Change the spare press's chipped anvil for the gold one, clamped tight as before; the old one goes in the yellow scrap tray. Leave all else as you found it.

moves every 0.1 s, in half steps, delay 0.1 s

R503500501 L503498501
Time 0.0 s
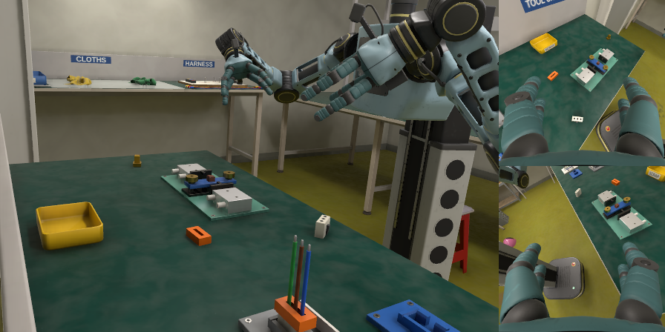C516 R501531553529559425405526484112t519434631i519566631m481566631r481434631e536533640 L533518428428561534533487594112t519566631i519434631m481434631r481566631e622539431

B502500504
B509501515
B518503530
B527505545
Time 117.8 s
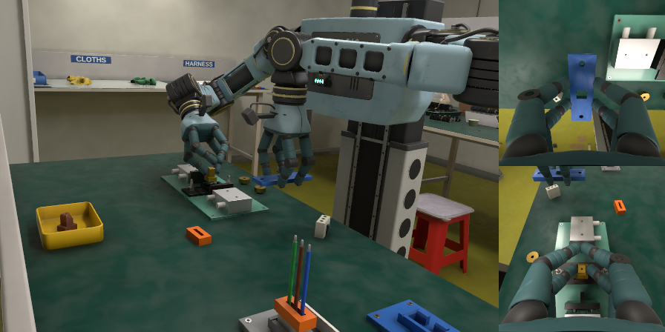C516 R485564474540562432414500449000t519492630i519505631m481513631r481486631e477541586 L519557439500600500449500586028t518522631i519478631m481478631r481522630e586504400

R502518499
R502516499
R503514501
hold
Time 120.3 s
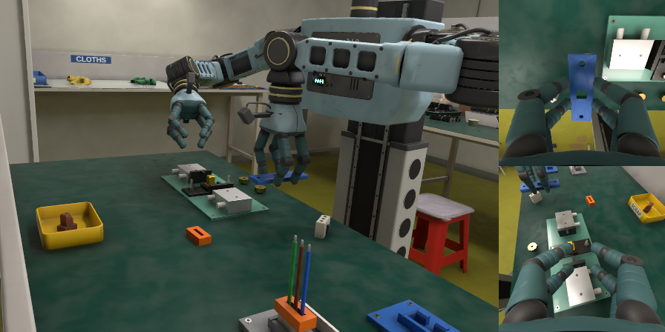C516 R469552493519561423403500476024t519480631i519520631m481521631r481480631e484522608 L516557442500600500449500586028t518522631i519478631m481477631r481522630e580504402

R419480605498544501500e610558543 L417506584
R415482612498546501500e606552532 L410508595
R415482612498546501500e591540522 L407508600
R417482610500546500500 L407508600
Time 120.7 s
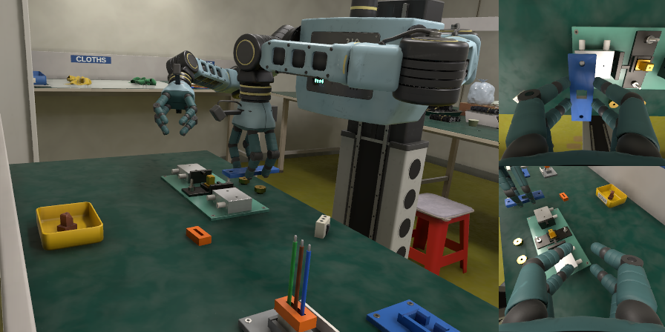C516 R454548511499559419400500501024t519480631i519520631m481521631r481480631e501531614 L501559457501600500449501586028t518522631i519478631m481478631r481522630e561505411

R427484596500542500500 L409508597
R442486577500534500500 L413514592
R462490552500524500500 L431522574
L459530544
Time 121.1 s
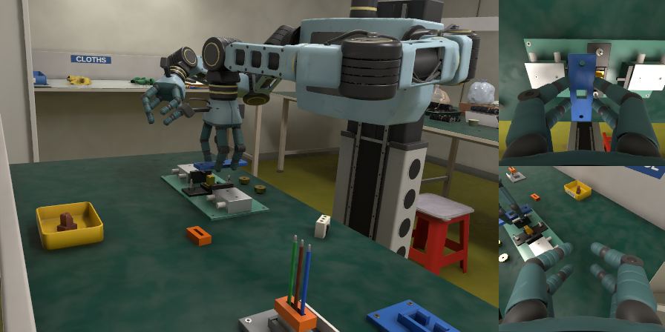C516 R442546525482559421403500523024t519480631i519520631m481521631r481480631e510535615 L485562475501600500449501586028t518522631i519478631m481478631r481522630e546506426

L483530518
L497522503
hold
R503498501 L503504501
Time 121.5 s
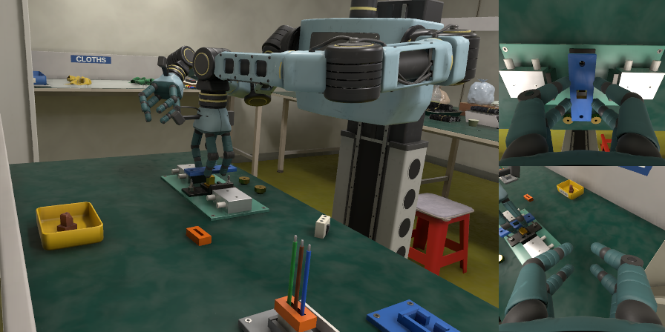C516 R442545526481559421403500524024t519480631i519520631m481521631r481480631e510535615 L484566476500600500449500586028t518522631i519478631m481478631r481522630e544508429

L503500501
hold
hold
hold
hold
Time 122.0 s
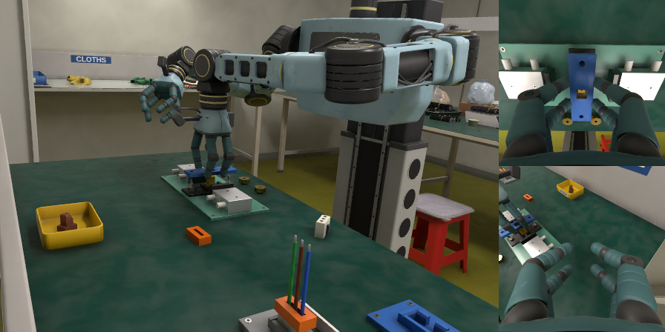C516 R442545526481559421403500524024t519480631i519520631m481521631r481480631e510535615 L484566476500600500449500586028t518522631i519478631m481478631r481522630e544509429

hold
R504498499
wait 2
L504504499
L504512501
L504516501
L503516501
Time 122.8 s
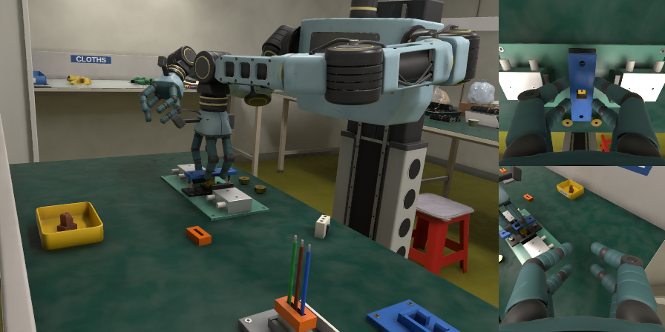C516 R442545526481559421403500524024t519480631i519520631m481521631r481480631e510535615 L484568476500600500449500586028t518522631i519478631m481478631r481522630e544509429

L502514499
L504516499
L504516499
L504516501
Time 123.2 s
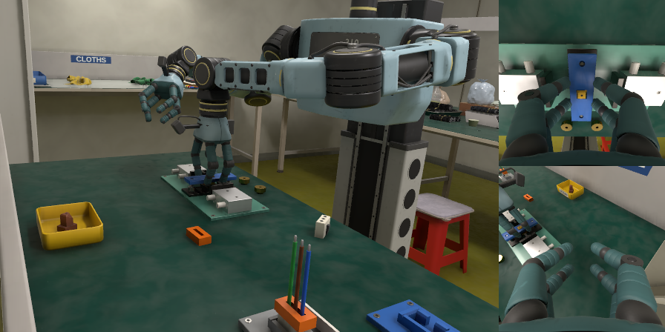C516 R442545526481559421403500524024t519480631i519520631m481521631r481480631e510535615 L484571476500600500449500586028t518522631i519478631m481478631r481522630e544511429

L503512501
hold
L502500499
hold
hold
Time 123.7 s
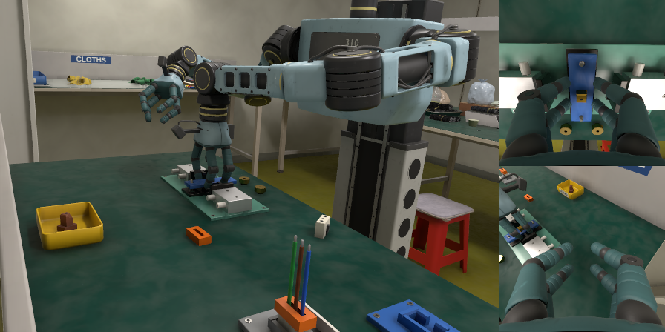C516 R442545526481559421403500524024t519480631i519520631m481521631r481480631e510535615 L484573476500600500449500586028t518522631i519478631m481477631r481522631e544511429

Lt500493498i500513495m500513495r500488496
Lt500499500i500499500m500499500r500499500
Lt500502500i500498500m500498500r500502500
Lt500504500i500496500m500496500r500504500
Lt500505500i500497500m500496500r500504500
Lm500497500
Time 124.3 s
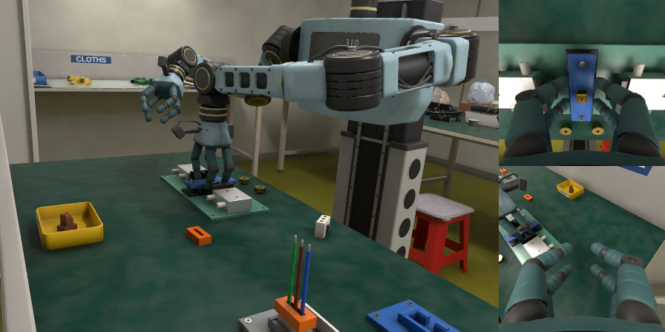C516 R442545526481559421403500524024t519480631i519520631m481521631r481480631e510535615 L484573476500600500449500586036t518526631i519474631m481473631r481526631e544511429

Lr500502500
Lt500501500i500499500r500502500
L502494499
L502484499i500499500
L504468501
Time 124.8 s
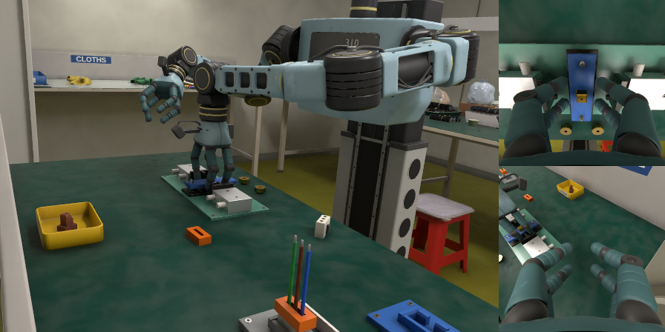C516 R442545526481559421403500524024t519480631i519520631m481521631r481480631e510535615 L484572476500600500449500586040t518528631i519472631m481472631r481528631e544511429

L504452501
L518448503501486502500
L538456509500464500500
L560472513500432500500
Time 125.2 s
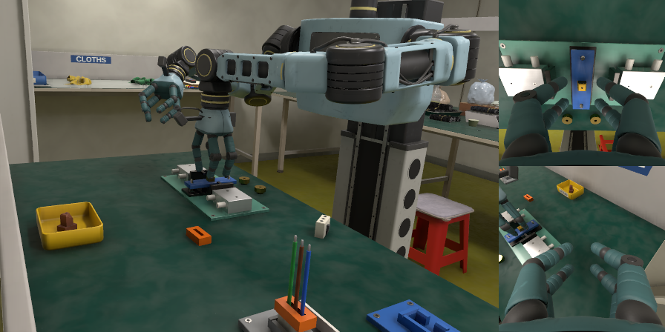C516 R442545526481559421403500524024t519480631i519520631m481521631r481480631e510535615 L487563477499600500439500579040t518528631i519472631m481472631r481528631e545508427

L577486518500406500500
L583494518500386500500
L586498520499378498500
L586502520501384497500e526524477
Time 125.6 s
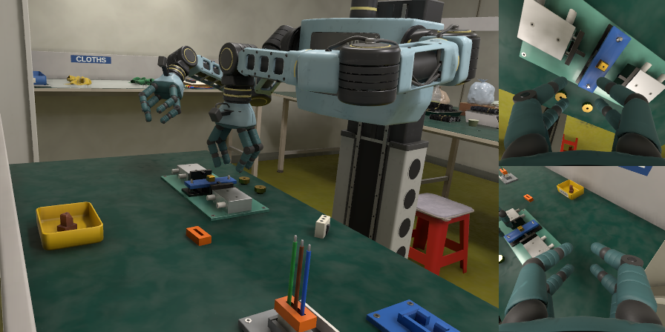C516 R442545526481559421403500524024t519480631i519520631m481521631r481480631e510535615 L499562479499600500406499535040t518528631i519472631m481472631r481528631e550509422

L583506518501400497500
L568516517501426497500
L545532509499458498500
L523538506
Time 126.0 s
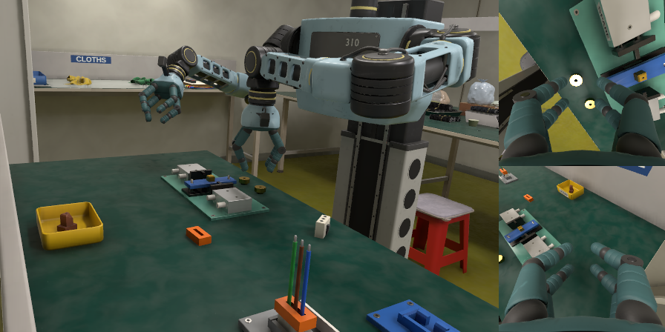C516 R442545526481559421403500524024t519480631i519520631m481521631r481480631e510535615 L511566482500600500401500486040t518528631i519472631m481472631r481528631e554513419

L511534501
L504522501
L504514501
R504498499
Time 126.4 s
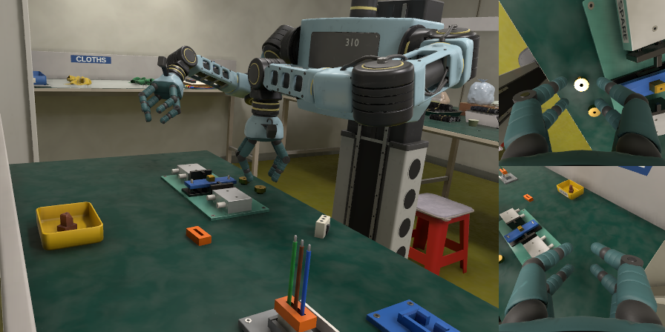C516 R442545526481559421403500524024t519480631i519520631m481521631r481480631e510535615 L511570482500600500401500486040t518528631i519472631m481472631r481528631e554515419

L502504499
hold
hold
hold
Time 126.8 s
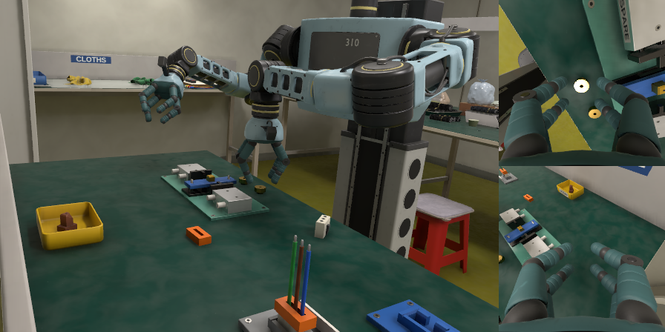C516 R442545526481559421403500524024t519480631i519520631m481521631r481480631e510535615 L511570482500600500401500486040t518528631i519472631m481472631r481528631e554515419

L504514499t500494500i500505500m500506500r500495500
L504528499t500488500i500511500m500512500r500489500
L504536499t500488500i500511500r500489500
L504532499t500498500i500502500m500502500r500498500
L502520499t500494498i500510497m500510497r500490497
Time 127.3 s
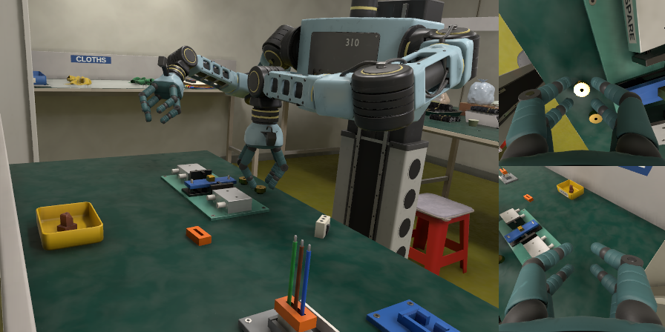C516 R442545526481559421403500524024t519480631i519520631m481521631r481480631e510535615 L511575482500600500401500486020t518517631i519481631m481482631r481519631e555517419

Lt500498499i500502499m500502499r500498499
Lt500492498i500511497m500511497r500489497
Lt500489496i500516494m500516494r500484494
Lt500500501i500500501m500500501r500500501
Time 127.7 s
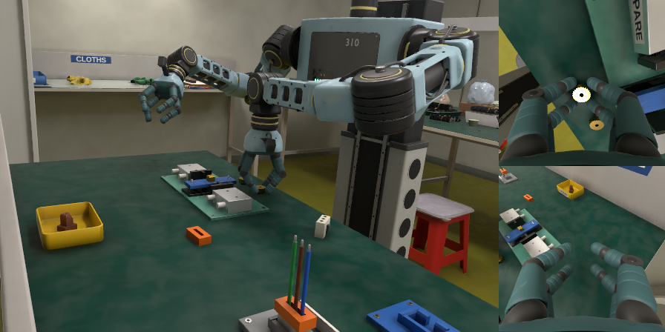C516 R442545526481559421403500524024t519480631i519520631m481521631r481480631e510535615 L511577482500600500401500486002t518510629i519491628m481492628r481509628e555518419

Lt500497500i500505499m500505499r500495499
Lt500507504i500491505m500492504r500507504
Lt500499502i500498503m500499503r500501503
Lt500498501i500500502m500500502r500500502
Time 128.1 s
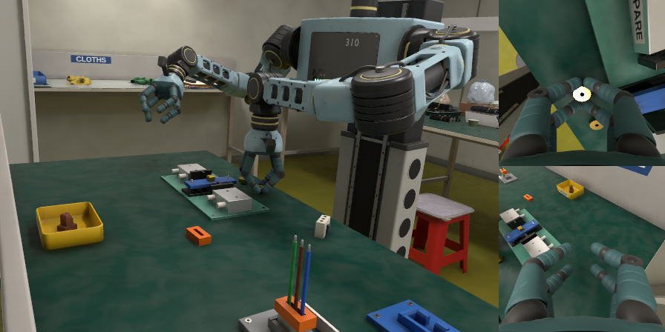C516 R442545526481559421403500524024t519480631i519520631m481521631r481480631e510535615 L511576482500600500401500486006t518512631i519490630m481490630r481510629e555518419

Lt500494500i500504501m500503501r500497501
Lt500494500i500505500m500505500r500496500
L502496499i500505500m500505500r500496500
L502488499t500498499i500502499m500502499r500498499
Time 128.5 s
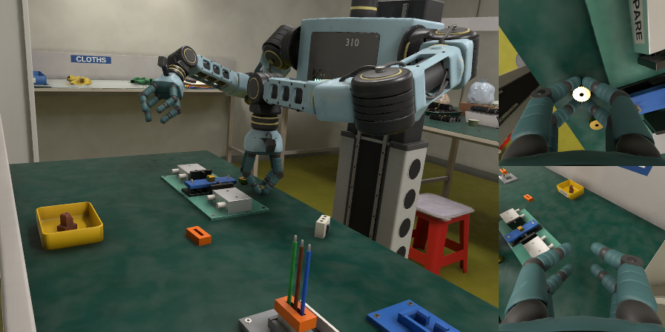C516 R442545526481559421403500524024t519480631i519520631m481521631r481480631e510535615 L511576482500600500401500486000t518506632i519492632m481493631r481508631e555518419

L502478499t500494497i500509496m500508496r500492497
L503464501t500491496i500514494m500513494r500487495
L504454501t500490495i500515493m500514493r500486493
L502454499m500513494r500487494
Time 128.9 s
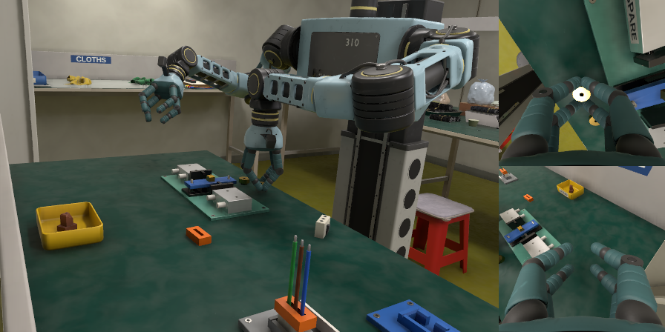C516 R442545526481559421403500524024t519480631i519520631m481521631r481480631e510535615 L511572482500600500401500486000t519505631i519493631m481494631r481506631e555516419

L502462499t500491496
L502476499
hold
hold
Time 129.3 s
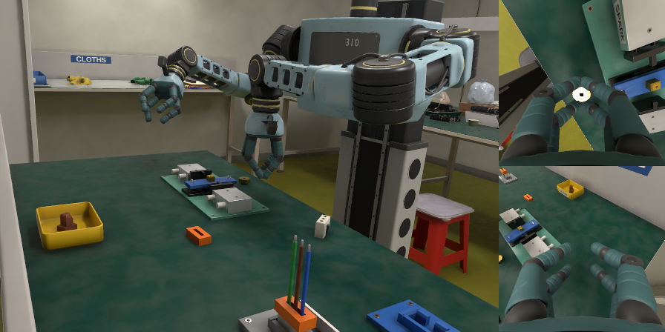C516 R442545526481559421403500524024t519480631i519520631m481521631r481480631e510535615 L511566482500600500401500486000t519505631i519493631m481494631r481506631e554514419

hold
L495496497501476502500
L486490494501448502500
L472482490500416500500
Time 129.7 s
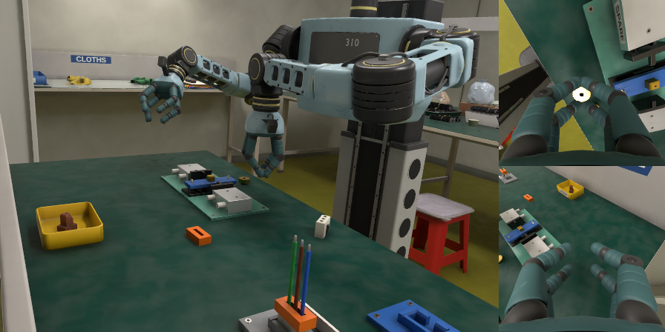C516 R442545526481559421403500524024t519480631i519520631m481521631r481480631e510535615 L511566482500600500402500479000t519505631i519493631m481494631r481506631e554514419

L460478485500396500500
L446478481500384500500
L437482478501380502500
L430488476498378501500
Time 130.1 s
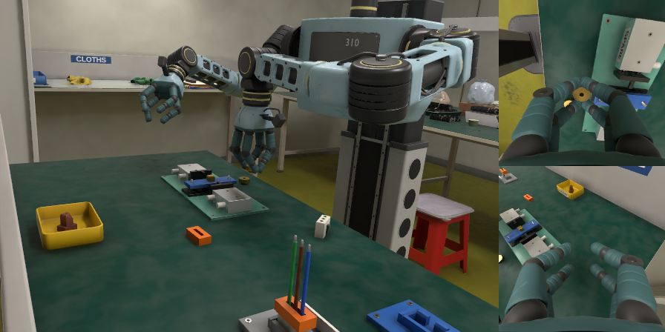C516 R442545526481559421403500524024t519480631i519520631m481521631r481480631e510535615 L502563479500600500438500421000t519505631i519493631m481494631r481506631e552514421

L427494474498378501500
L425498475498376501500
L427498474499380503500
L428498476499394503500
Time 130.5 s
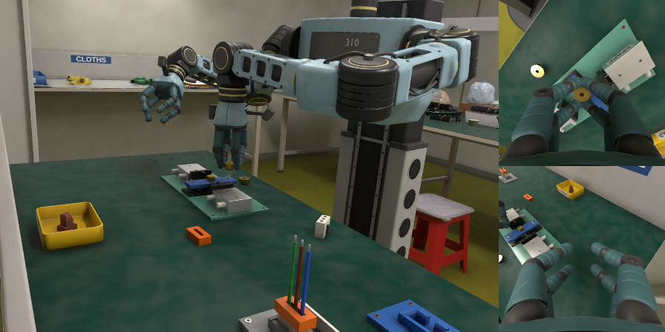C516 R442545526481559421403500524024t519480631i519520631m481521631r481480631e510535615 L490562475501600500497500400000t519505631i519493631m481494631r481506631e547514426

L430500476499414503500
L437506478499444503500
L448512481
L464514486
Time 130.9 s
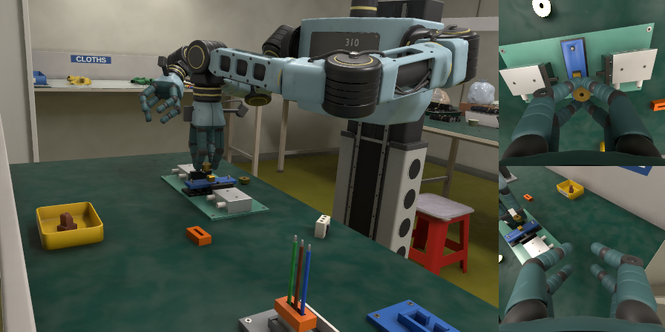C516 R442545526481559421403500524024t519480631i519520631m481521631r481480631e510535615 L478563471501600500543499410000t519505631i519493631m481494631r481506631e543513433

L479512492
L491508497
L497506499
L499502498501500502500
